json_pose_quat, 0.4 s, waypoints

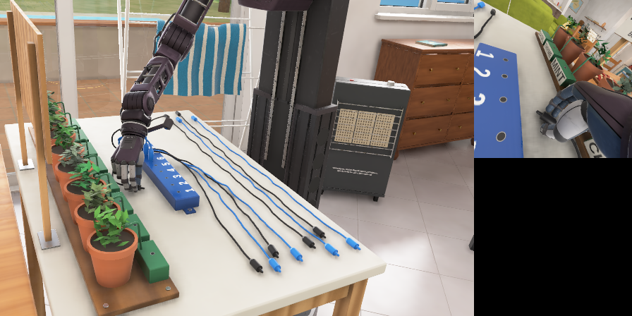R 485 14 13, -2 14 -99, 82 58 6, 19, tips 13 23 105, 20 55 105, 5 55 105, -8 34 56, -18 32 50. Base. Camera 1025 857 536, -66 -63 -40, -72 69 9
{"arm": {"position": [0.485, 0.014, 0.013], "rotation": [0.042, -0.457, -0.887, -0.058], "gripper": 0.019, "thumb": [0.013, 0.023, 0.105], "index": [0.020, 0.055, 0.105], "middle": [0.005, 0.055, 0.105], "ring": [-0.008, 0.034, 0.056], "little": [-0.018, 0.032, 0.050]}, "base": [0.000, 0.000, 0.000]}

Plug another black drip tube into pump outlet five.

{"arm": {"position": [0.484, 0.014, 0.010], "rotation": [0.042, -0.457, -0.887, -0.057], "gripper": 0.013, "thumb": [0.013, 0.028, 0.104], "index": [0.020, 0.050, 0.105], "middle": [0.005, 0.051, 0.105]}}
